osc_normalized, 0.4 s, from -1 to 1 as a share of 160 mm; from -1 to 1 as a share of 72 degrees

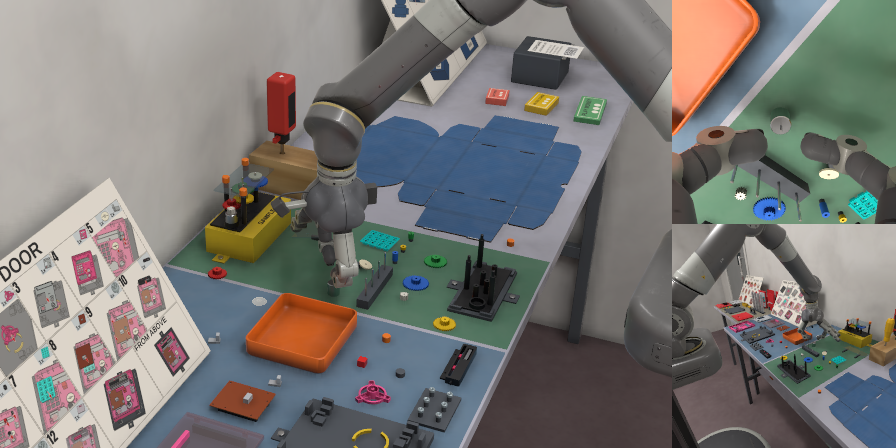R 647 33 45, 4 -5 -100, 69 -72 6, 25, tips 0 -25 158, 30 123 158, 0 23 160, -30 124 157. Base. Camera -36 1360 1002, 39 -77 -50, -89 -46 1

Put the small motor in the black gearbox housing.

[0.001, 0.002, -0.027, 0.000, 0.000, 0.000, 0.67, 0.000, 0.000, 0.000, 0.000, 0.000, 0.000, 0.000, 0.000, 0.000, 0.000, 0.000, 0.000, 0.000, 0.000, 0.000]
